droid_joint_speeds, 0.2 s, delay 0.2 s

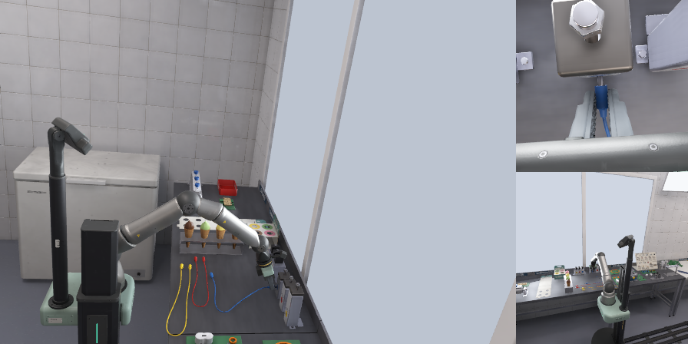R joints 90 47 1 78 -1 33 1, 44 -701 55, 0 -36 -93, -100 0 0, 12. Torso joints 479. Base. Camera -1538 -220 1188, 92 -20 -35, -16 -98 13

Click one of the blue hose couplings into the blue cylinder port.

[0.00, 0.11, 0.00, -0.22, 0.00, 0.11, -0.01, 1.00, 0.000, 0.000, 0.000, 0.00]
